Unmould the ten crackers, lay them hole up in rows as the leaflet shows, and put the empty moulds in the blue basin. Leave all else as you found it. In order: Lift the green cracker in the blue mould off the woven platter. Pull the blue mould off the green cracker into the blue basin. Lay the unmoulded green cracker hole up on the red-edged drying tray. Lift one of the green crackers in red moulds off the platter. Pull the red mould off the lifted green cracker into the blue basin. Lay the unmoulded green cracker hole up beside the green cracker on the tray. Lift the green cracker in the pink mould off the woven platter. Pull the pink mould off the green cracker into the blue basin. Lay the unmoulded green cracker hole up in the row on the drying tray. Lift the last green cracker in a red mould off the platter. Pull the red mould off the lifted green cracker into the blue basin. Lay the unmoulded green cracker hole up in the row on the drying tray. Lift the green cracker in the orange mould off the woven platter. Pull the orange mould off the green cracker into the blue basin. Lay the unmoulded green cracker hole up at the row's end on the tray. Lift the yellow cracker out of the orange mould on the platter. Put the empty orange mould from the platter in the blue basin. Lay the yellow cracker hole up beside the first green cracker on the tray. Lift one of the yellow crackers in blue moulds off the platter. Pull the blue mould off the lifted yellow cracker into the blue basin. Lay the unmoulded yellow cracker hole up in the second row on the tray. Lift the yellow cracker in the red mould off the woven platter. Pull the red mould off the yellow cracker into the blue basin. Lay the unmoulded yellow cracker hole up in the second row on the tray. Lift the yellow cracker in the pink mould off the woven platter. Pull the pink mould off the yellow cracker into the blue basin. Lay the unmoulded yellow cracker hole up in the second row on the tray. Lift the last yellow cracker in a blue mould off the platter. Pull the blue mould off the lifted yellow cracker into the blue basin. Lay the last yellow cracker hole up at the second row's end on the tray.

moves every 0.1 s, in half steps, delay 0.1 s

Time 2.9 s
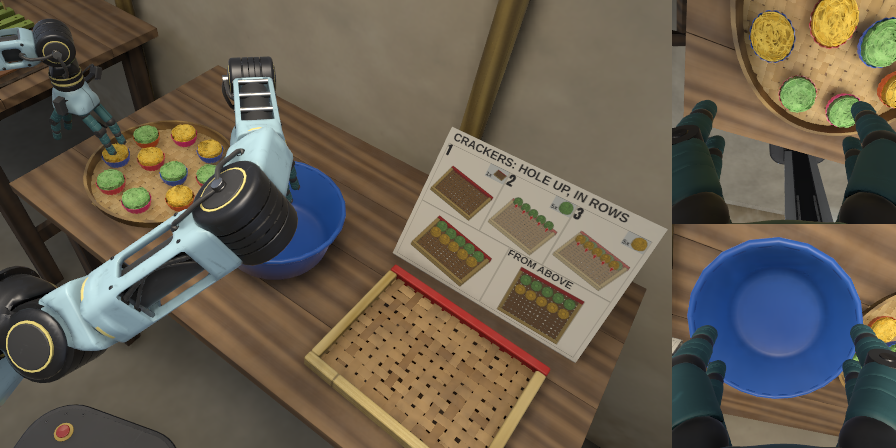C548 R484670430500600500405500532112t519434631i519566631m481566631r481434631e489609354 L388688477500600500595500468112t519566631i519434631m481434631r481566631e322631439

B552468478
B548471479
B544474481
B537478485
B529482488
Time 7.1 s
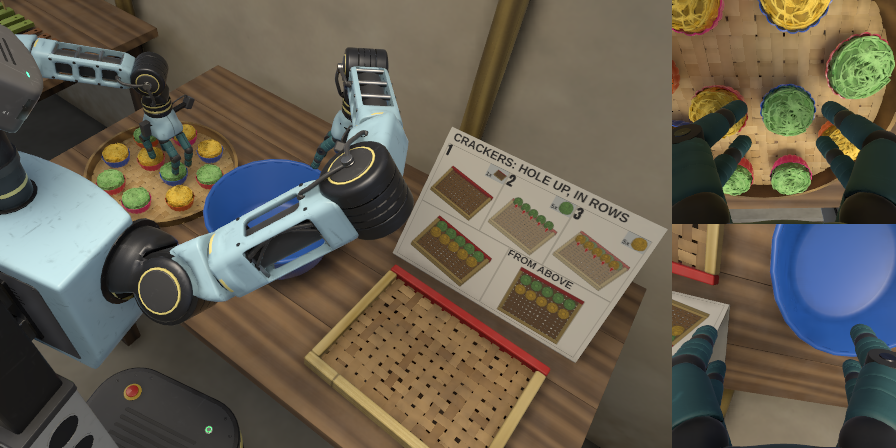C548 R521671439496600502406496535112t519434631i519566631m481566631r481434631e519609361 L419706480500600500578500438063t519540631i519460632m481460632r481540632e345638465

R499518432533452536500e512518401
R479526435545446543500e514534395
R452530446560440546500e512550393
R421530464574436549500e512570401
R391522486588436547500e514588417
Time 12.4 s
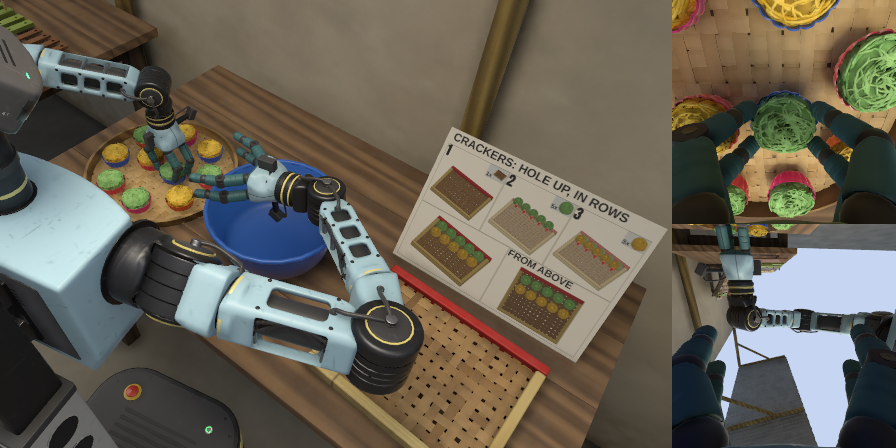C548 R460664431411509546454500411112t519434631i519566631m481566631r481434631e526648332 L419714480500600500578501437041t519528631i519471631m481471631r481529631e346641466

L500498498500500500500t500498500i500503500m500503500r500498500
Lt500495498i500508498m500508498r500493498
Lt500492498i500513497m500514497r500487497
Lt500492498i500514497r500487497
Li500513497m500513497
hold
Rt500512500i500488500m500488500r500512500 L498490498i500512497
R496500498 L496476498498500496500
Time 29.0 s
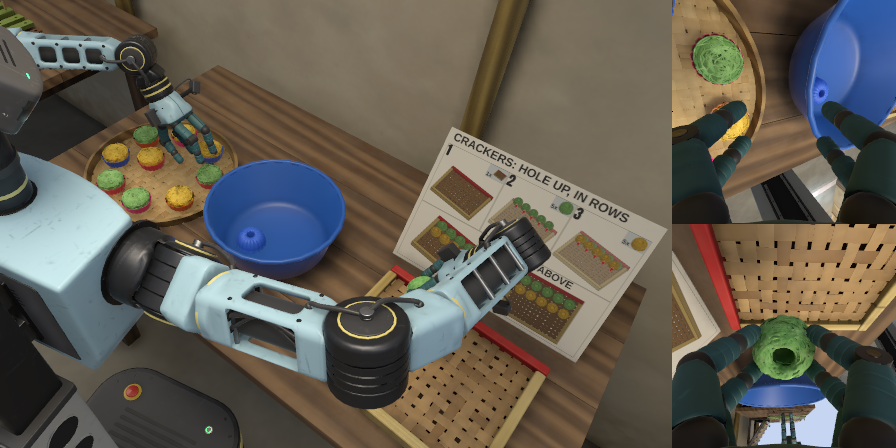C548 R558688380463590523441497419037t519474631i519526631m481526631r481473631e519626319 L439687463540588475571453447064t519540631i519460631m481460631r481540631e341637465

R622524437479506467500 L508526525521504535500
R622524437479504467500 L508526525521504533500
R618528437479504467500 L506536530523504532500
R612534439479506467500 L505552540523504532500
R590542449480506471500 L501564544520504531500
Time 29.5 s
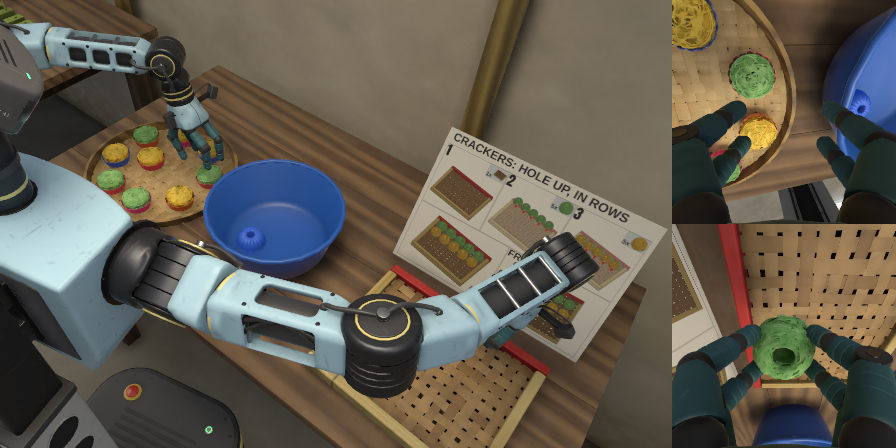C548 R584693367484598511438498422037t519474631i519526631m481526631r481473631e524636326 L441693469517598489578480440064t519540631i519460631m481460631r481540631e355633465

R559550463484506475500 L498566546516502525500
R531544480487504483500 L497552534513502517500
R509528489 L496530520
R500510496t499506499i501489497m501490497r501511497
Rt499504499i501491498m501492498r501509498
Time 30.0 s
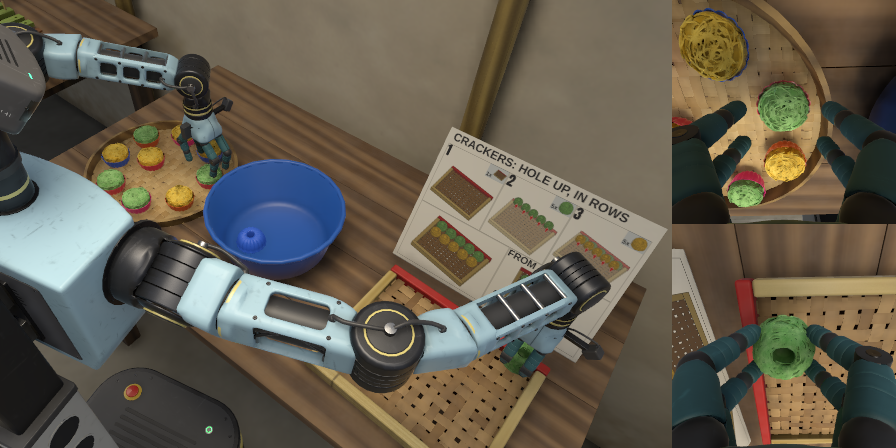C548 R597702360499600500435499424037t519474631i519526631m481526631r481473631e526646331 L441705478500600500578500438064t519540631i519460631m481460631r481540631e367636464

Ri501491498m501492498
Ri501491498m501492498r501508498
Ri501491498m501492498r501508498
hold
R494496498
R492496499 L496500500
hold
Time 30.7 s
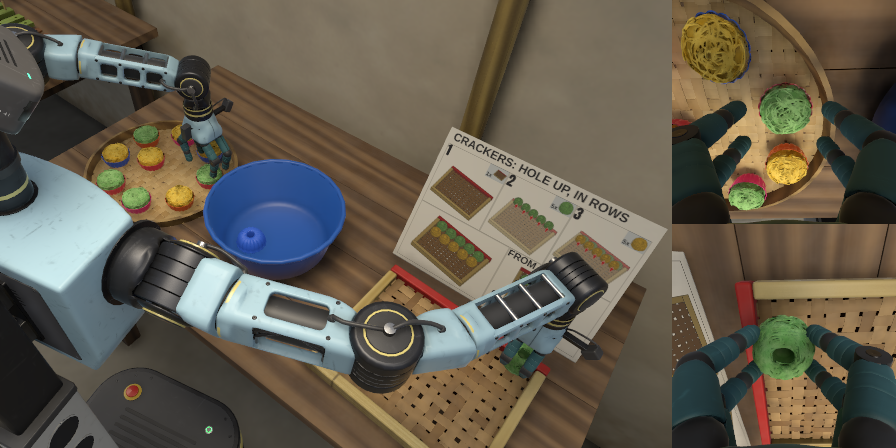C548 R597702360500600500435500424037t519473631i519526631m481526631r481473631e526646331 L441705478500600500578500438064t519540631i519460631m481460631r481540631e367636464

hold
hold
hold
R498510498500498500500 L498514500t500495500i500506500m500505500r500495500
R500524500 L496530500
R502540500 L496542500t500495500m500505500r500495500
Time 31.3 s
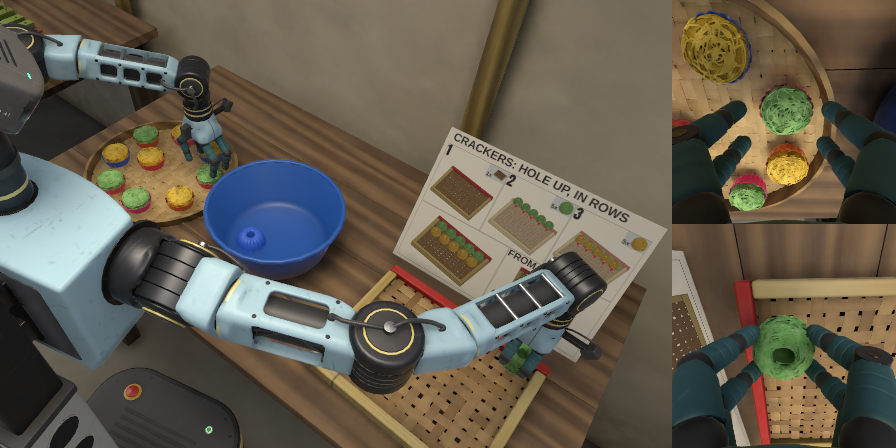C548 R597703360500600500435500424037t519473631i519526631m481526631r481473631e526646331 L441706478500600500578500438062t519539631i519461631m481461631r481539631e366636464

R500548500500498498500 L496542498t500495500i500505500m500505500r500495500
R498542498 L498530498t500495500i500505500m500505500r500495500
R496530498 Lt500495500i500505500m500505500r500495500
R496518498 Lt500495500i500505500m500505500r500495500
R496512498 Lt500495500i500504500m500505500r500495500
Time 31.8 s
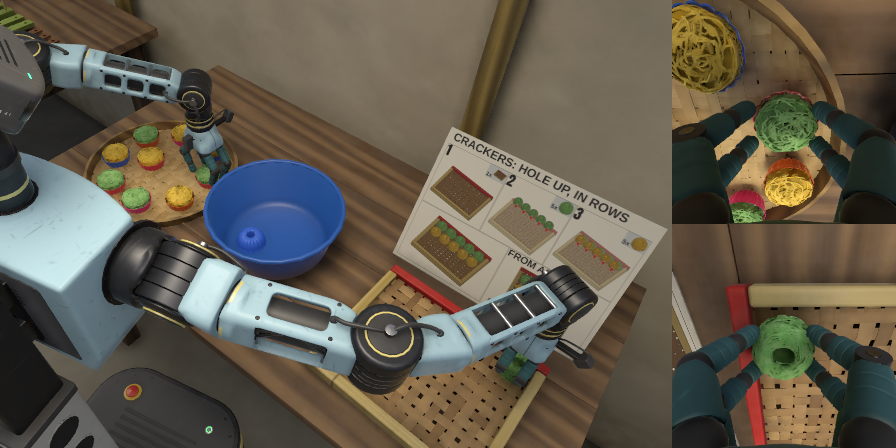C548 R598711360500600500436500423037t519473631i519526631m481526631r481473631e526650332 L441713478500600500578500438046t519531631i519469631m481468631r481532631e367640464

R496508498 Lt500495500i500504500m500505500r500495500
R496506498 Lt500498500i500503500m500503500r500497500
Lt500496499i500508499m500508499r500492499
Lt500492498i500513497m500514497r500487497
Li500514497r500487497
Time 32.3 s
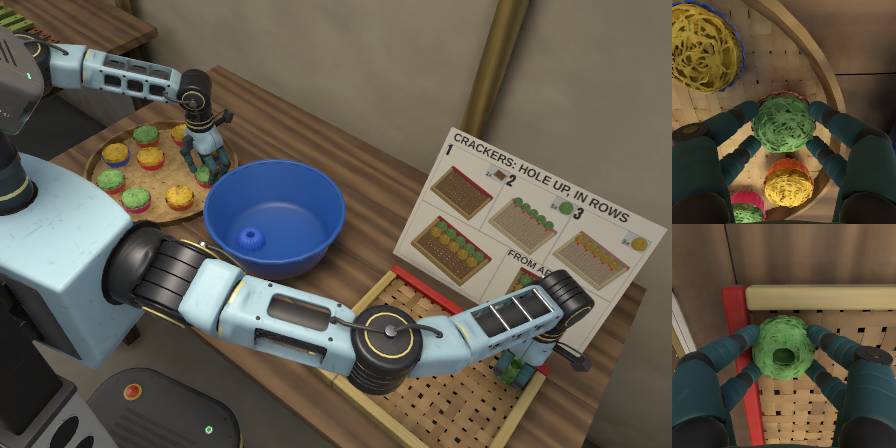C548 R598713360500600500436500423037t519473631i519526631m481526631r481473631e526651333 L441713478500600500578500438040t519528631i519472631m481471631r481529631e367640464

Lt500492498i500513497
Rt500506499i501490497m501491497r501510497
Rt500507499i501488497m501489497r501512497 Li500512497m500513497
Rt500503500i500494499m500495499r500506499 L498492498t500495499i500508498m500509498r500492498
Rt499500500i500500501m500500501r500500501 L498476498498500498500
R496492498t500498500i500502500m500502500r500498500 L498454498495498492500
R496484498502500502500t500496500i500504500m500504500r500496500 L498430494491498485500i500509498m500511497r500490498
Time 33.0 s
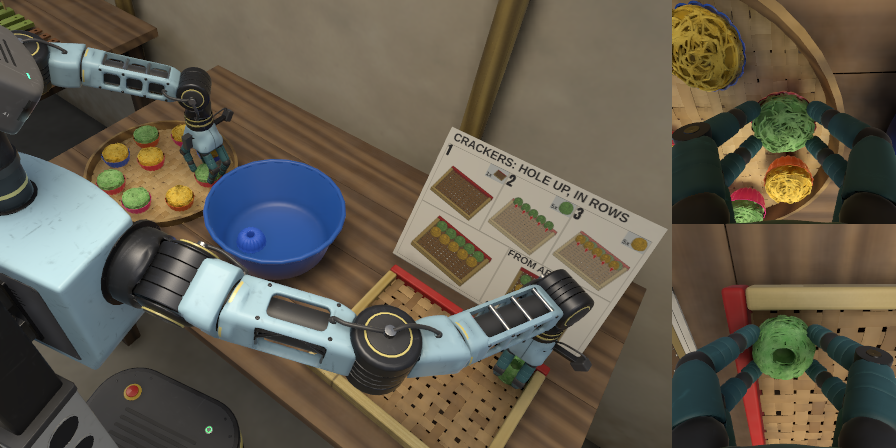C548 R598713360500600500436500423039t519472631i519527632m481528631r481472631e526651333 L441711478501600500578499438039t519527631i519472631m481471631r481529631e367639464

R492462501504500506500t500491500i500510500m500509500r500491500 L495426488486498479500t500494499i500511498m500512497r500488498
R482436503509498511500i500509500 L496436478482498473500t500493498i500512497m500513496r500487497
R461424515513498519500t500495500i500506500 L496452472480496469500m500513497e444494504
R430432531516496523500r500498500 L496462470480496469500e446504504
R401446548518496527500e487412459 L498466468480496469500e446508504
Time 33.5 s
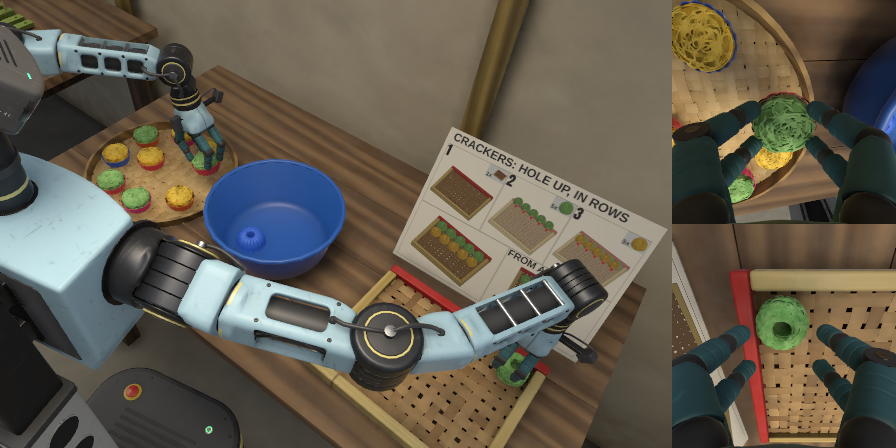C548 R593702363492599506437500422057t519463631i519536631m481536631r481464631e526647331 L441698474520597488577477441038t519527630i519473631m481472631r481529631e355636466

R380458555518496531500e481400457 L498468468480496469500
R368466556521496535500 L496470468479496467500
R368468556521496535500 L494468468479496467500
R370468558521496535500 L492468469479498467500
R370468560521498533500 L491468467480498469500
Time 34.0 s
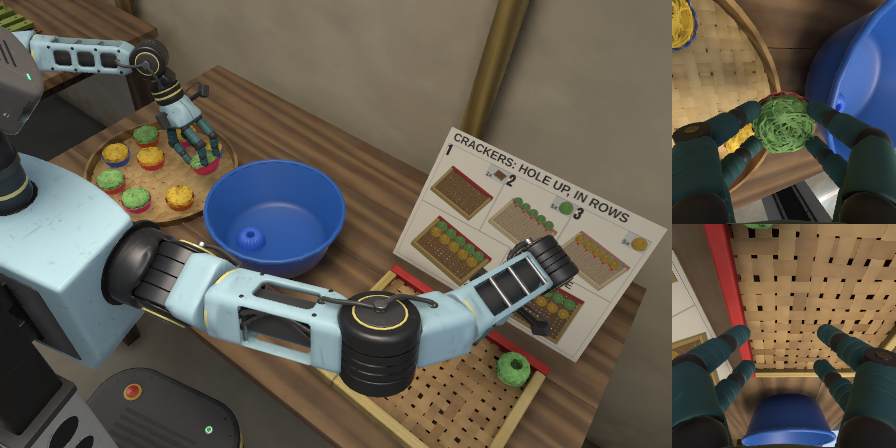C548 R571695374473595517440497420057t519463631i519537631m481537631r481464631e523631324 L441692468539589476572454447038t519527630i519473631m481472631r481529631e345639466

R370468560521498533500 L490470469480498469500
R370468560521496533500 L490470469480496469500
R372468560521496533500 L490468469479496467500
R372468562521496533500 L490468469479496467500
R372468562521496533500 L490470469480496469500
